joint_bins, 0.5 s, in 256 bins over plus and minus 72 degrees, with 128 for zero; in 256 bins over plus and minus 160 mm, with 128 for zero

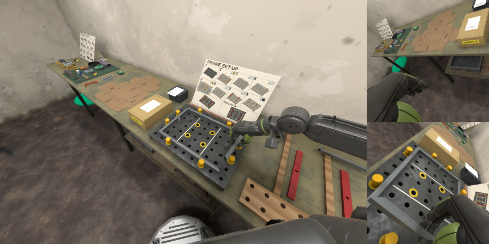R joints 105 91 -112 129 86 -48 -1, 367 -296 947, 0 -1 -100, 78 63 -1, 10, tips 15 35 125, 24 59 125, 6 60 125, -10 43 56, -22 41 51. L joints 74 108 -34 120 104 -86 20, 301 430 1179, 0 0 -100, -100 0 0, 96, tips 15 12 123, 21 -106 124, 4 -106 125, -13 -107 122, -28 -104 102. Torso joints 418. Base. Head -10 45. Camera 100 -14 1390, 70 -12 -71, -18 -98 0

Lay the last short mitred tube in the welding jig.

121 124 123 127 122 138 128 0 128 128 128 128 128 128 128 128 128 128 128 128 128 128 128 128 128 128 128 128 128 128 255 128 128 128 128 128 128 128 128 128 128 128 128 128 128 128 128 128 128 128 128 128
